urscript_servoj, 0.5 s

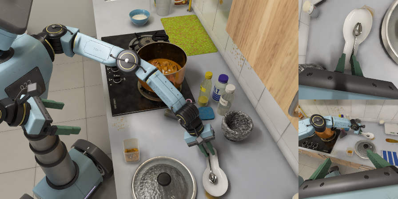R joints 80 36 -40 124 -90 85 14, 381 -50 387, 33 69 -65, 93 -36 9, 110. L joints 86 18 -128 33 -67 31 -45, 736 288 36, 60 -2 -80, -71 -48 -51, 18. Torso joints 316. Camera 829 -299 976, -37 55 -75, 84 55 0
servoj([1.3934, 0.6236, -0.6964, 2.1619, -1.5736, 1.4846, 0.2416]) # right
rq_move(0) # right
servoj([1.5038, 0.3103, -2.2324, 0.5800, -1.1701, 0.5329, -0.7862]) # left
rq_move(213) # left
set_torso([0.316])

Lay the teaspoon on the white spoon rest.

servoj([1.3962, 0.6225, -0.6958, 2.1591, -1.5718, 1.4861, 0.2412]) # right
servoj([1.7590, 0.5494, -2.1754, 1.1128, -1.5807, 0.6481, -0.3791]) # left
rq_move(142) # left
set_torso([0.315])
